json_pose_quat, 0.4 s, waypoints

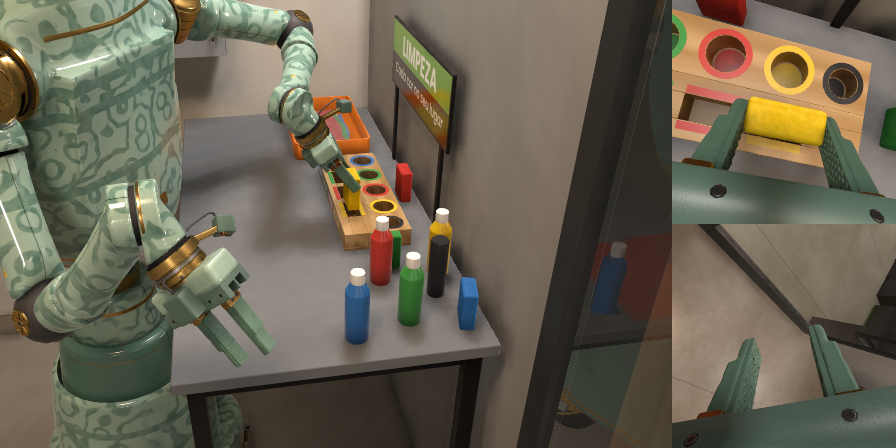R 511 -333 214, 64 0 -77, 77 -1 64, 41. L 411 309 114, 49 31 -82, 53 -85 0, 58. Base. Camera 824 -864 763, -30 80 -52, 94 35 0
{"right": {"position": [0.511, -0.333, 0.214], "rotation": [0.242, 0.666, 0.663, 0.242], "gripper": 0.041}, "left": {"position": [0.411, 0.309, 0.114], "rotation": [0.083, -0.916, -0.262, -0.292], "gripper": 0.058}, "base": [0.000, 0.000, 0.000]}

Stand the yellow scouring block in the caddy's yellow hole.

{"right": {"position": [0.512, -0.333, 0.214], "rotation": [0.241, 0.670, 0.659, 0.243]}, "left": {"position": [0.412, 0.309, 0.109], "rotation": [0.084, -0.916, -0.262, -0.292], "gripper": 0.055}, "base": [0.001, 0.000, 0.000]}
